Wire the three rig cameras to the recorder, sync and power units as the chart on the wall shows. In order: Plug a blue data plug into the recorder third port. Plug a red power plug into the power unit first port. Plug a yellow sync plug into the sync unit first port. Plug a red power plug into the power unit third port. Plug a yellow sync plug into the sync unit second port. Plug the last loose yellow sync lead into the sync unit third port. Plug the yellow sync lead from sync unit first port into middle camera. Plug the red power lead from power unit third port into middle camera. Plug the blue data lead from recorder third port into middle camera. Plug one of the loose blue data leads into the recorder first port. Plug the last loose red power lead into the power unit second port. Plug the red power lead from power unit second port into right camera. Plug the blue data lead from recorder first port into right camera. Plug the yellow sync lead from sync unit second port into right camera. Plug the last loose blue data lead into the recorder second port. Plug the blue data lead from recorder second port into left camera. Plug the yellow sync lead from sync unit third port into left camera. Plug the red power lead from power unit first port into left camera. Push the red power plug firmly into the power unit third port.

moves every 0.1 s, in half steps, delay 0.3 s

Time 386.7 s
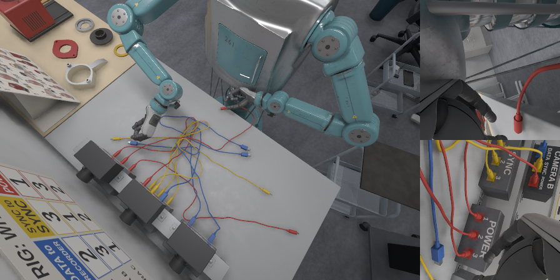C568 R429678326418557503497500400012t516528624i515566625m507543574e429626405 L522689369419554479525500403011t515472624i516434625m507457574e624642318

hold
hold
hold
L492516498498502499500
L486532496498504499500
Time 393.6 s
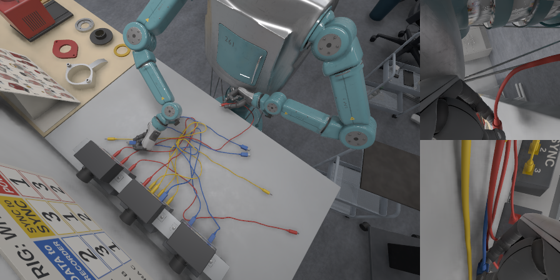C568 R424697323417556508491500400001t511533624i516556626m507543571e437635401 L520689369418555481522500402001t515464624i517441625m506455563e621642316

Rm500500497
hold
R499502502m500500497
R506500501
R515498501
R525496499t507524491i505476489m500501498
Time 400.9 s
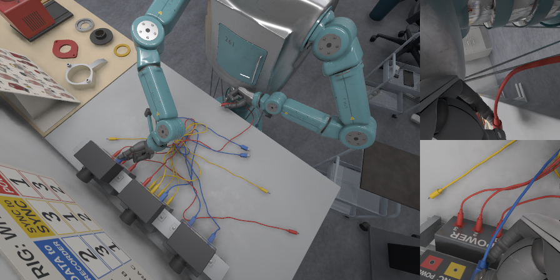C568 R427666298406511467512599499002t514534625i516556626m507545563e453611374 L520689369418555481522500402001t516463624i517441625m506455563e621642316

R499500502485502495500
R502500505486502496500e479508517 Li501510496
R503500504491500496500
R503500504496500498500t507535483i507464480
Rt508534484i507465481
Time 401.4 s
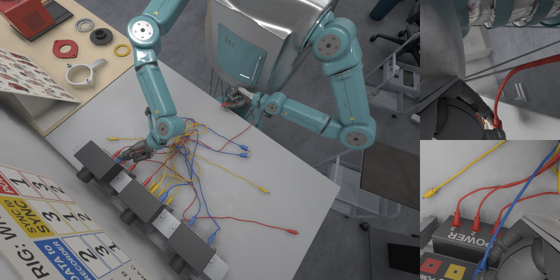C568 R427666299406510467514599491001t513534624i516556626m507545563e450612376 L520689369418555481522500402001t516463624i517441625m506455563e621642315

Rt509538482i508462478
Rt507531487i506469484
R502500501t502511497i502489496
R500500500t500499500i500501500
Rt500499500i500501500
Rt500498500i500501500
Rt500498499i499501499
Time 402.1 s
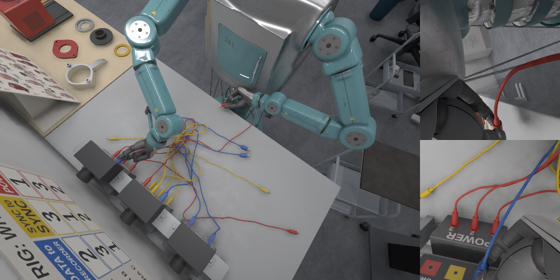C568 R427666299406511466515598488002t512534624i516557627m507545563e448613378 L520689369418555481522500402001t516464624i516441624m506455563e621642316

R504500500t501495499i499506499m500500502
R523500502t502494500i499509499
R543496507496502498500t503497500i500506499m500499507
R557474520484510492500t503500501i500502500m500499504
R554452536467520485500i500499500m499499506
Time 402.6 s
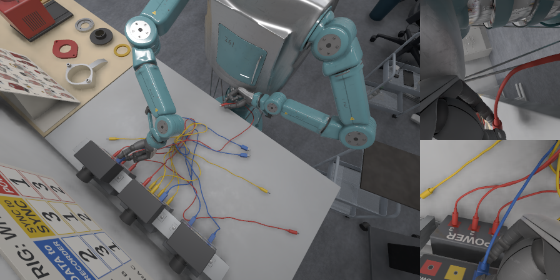C568 R427666299406511466515598489008t512530624i516561626m507545563e449613378 L520689369418555481522500402001t516464624i516441624m506455563e621642316

R520440551454526476500t501501500m499500505
R482442560447532472500m500500505
R451458565443534471500m500500502
R434482564443534471500m500500501
R425510555443534471500m500500501
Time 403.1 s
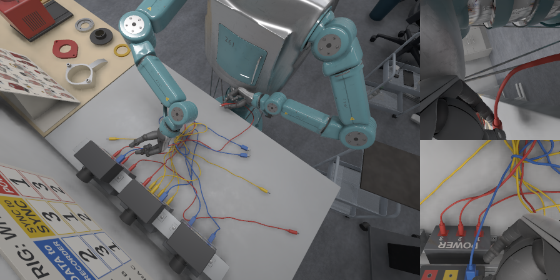C568 R438658306404515475523591466012t515527625i515566626m506543571e442611381 L520689369418555481522500402001t516464624i516441624m506455563e621642316

R424534548445534472500
R426552540445534472500
R432564532445532472500e481548577
R438572524443532471500e493550565
R443578517447532472500e505554555 Lt500491497i501509497
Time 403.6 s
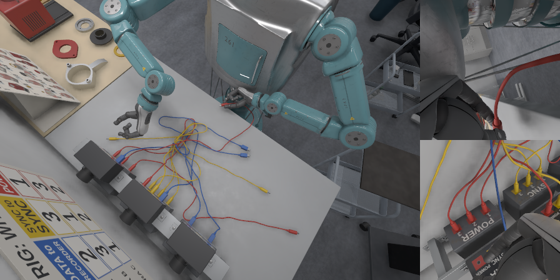C568 R422657322406533493525553419012t515528624i515566626m506543574e425617405 L520689369418555481522500402001t516464624i516441624m506455563e621642316

R452584513458524480500e514552535
R465588508475514488500
R479578503489506495500
R489558499
R496532498
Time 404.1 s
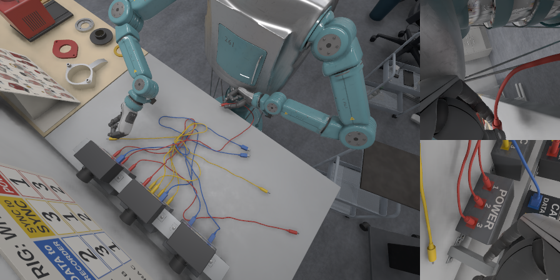C568 R407674328415552498508508401012t515528624i515566626m506543574e424630421 L520689369418555481522500402001t516464624i516441624m506455563e621642316

hold
hold
hold
R490514498
R484530497498500499500
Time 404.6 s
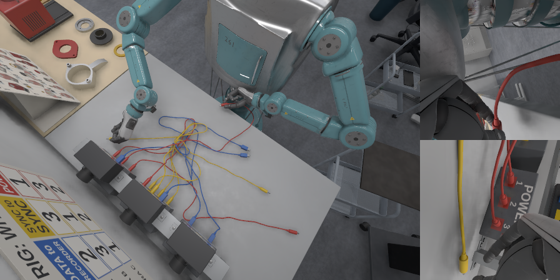C568 R403690329416555497504500400012t515528624i515566626m506543574e427636421 L520689369418555481522500402001t515464624i516441624m506455563e621642316

R490534498
R498530499
R500520500
R500514500
hold
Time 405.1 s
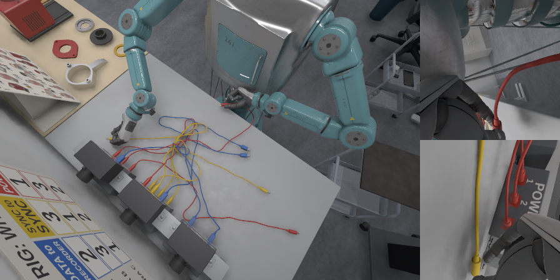C568 R401695328417555497504500400012t515528624i515566626m506543574e429638420 L520689369418555481522500402001t515464624i516441624m506455563e621642316

R500504500
hold
Rt501501500
Rt501503500i500497500
Rt500505500i500495500
Rt501505500
Rt501505500i501494500
Rt501504500i501493500
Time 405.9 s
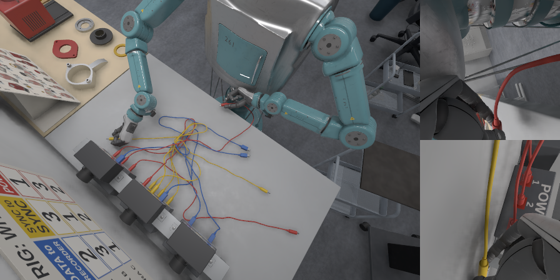C568 R401697328416555497504499400011t514528624i515565625m506543574e430640420 L520689369418555481522500402001t515464624i516441624m506455563e621642316

Rt501504500i501493499
Rt500504500i501491499
Rt500503499i501492498
Rt502513495i503484494m500500498
Rt503521491i505476489m500500497
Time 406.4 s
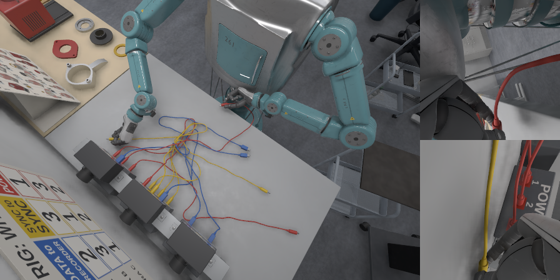C568 R401697328416555496504499400002t515534624i515560626m506543574e430640420 L520689369418555481522500402001t515464624i516441624m506455563e621642316

Rt503524490i505474488m500500497
Rm500500497
Rm500500497
Rm500500497
Rm500500497
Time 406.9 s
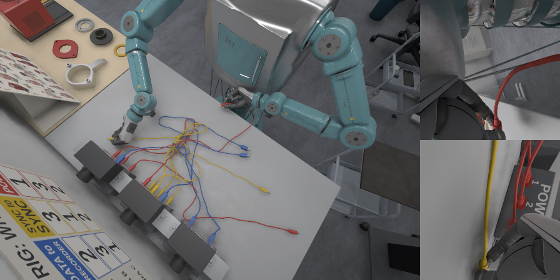C568 R401697328416555496504499400000t515536624i516557626m506543572e430640420 L520689369418555481522500402001t515464624i516441624m506455563e621642316

hold
Rm500500497
hold
Rm500500497
R501500503
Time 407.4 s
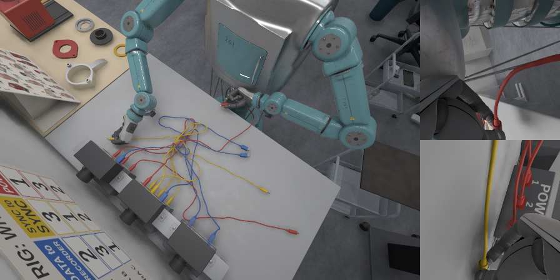C568 R401697328416555496504499400000t515536624i516557626m507544567e430640420 L520689369418555481522500402001t515464624i516441624m506455563e621642316

R501496503
R499486502m500501499
R498474499t502517494i503482493m500501499
R500464500t502510497i502488496m500501499e486480502
R499462502e485478504
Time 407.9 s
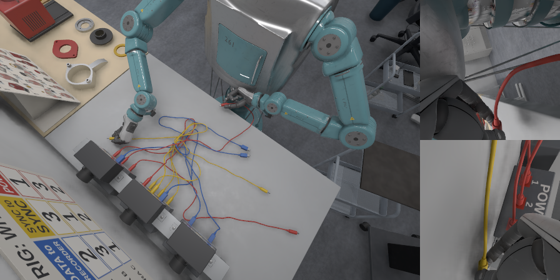C568 R401697329417555497504500400000t515536624i516557626m507544564e430640420 L520689369418555481522500402001t515464624i516441624m506455563e621642316

R500476500e490486502
R500492500
hold
hold
R503480499499494502500t501513496i502486495
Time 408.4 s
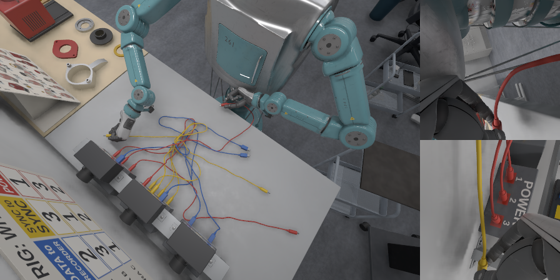C568 R401689329417555497504500400001t516535624i516557626m507545563e427636421 L520689369418555481522500402001t515464624i516441624m506455563e621642316

R510460498500486500500t502516495i503484494
R520446494500472500500
R531442490500458500500i503483494
R545438484500446500500t502517494i503481493
R558436476501440498500t502521492i503478491
R562442467501438498500t502524490i503475488e476436509
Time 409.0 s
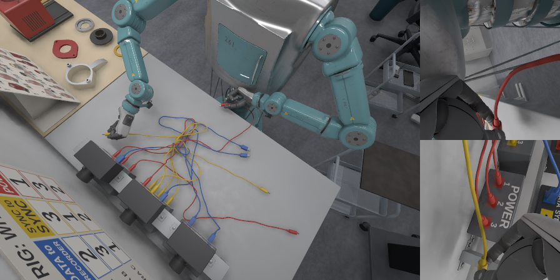C568 R403682328417555488515499401001t516535624i517557626m507545563e424632425 L520689369418555481522500402001t515464624i516441624m506455563e621642316

R559452459501438498500t504527488i503472486e480430486
R545466453501444498500t506530486i504469484
R529478447501454498500t507533483i506467481
R507490452500470500500t506530486i506470484
R493498463500484500500t505525489i505475488
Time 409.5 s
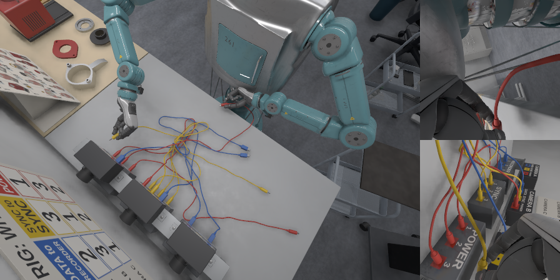C568 R418667319435555448563500422000t514536624i517557626m507545563e417617429 L520689369418555481522500402001t515464624i516441624m506455563e621642316

R492504480t504518493i504481492m500500499
Rt503515495i503484494
hold
Ri498483493
hold
